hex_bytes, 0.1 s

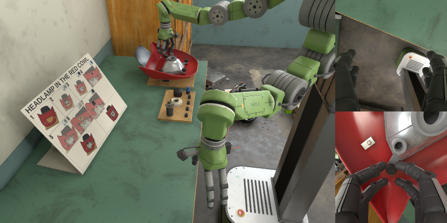R -22 655 1407, -1 100 0, -65 -1 -76, 14, tips 18 -15 146, 18 15 146, -18 15 146, -18 -15 147. L 103 604 462, 0 100 0, -20 0 98, 126, tips 18 74 147, 18 -74 147, -18 -74 147, -18 74 147. Base. Camera 730, -1 61 79, 100 2 0

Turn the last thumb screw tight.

7F07F98047FD80653FE35800800800800800800800800800800800800800800800800800800000800800800800800800800800800800800800800800800
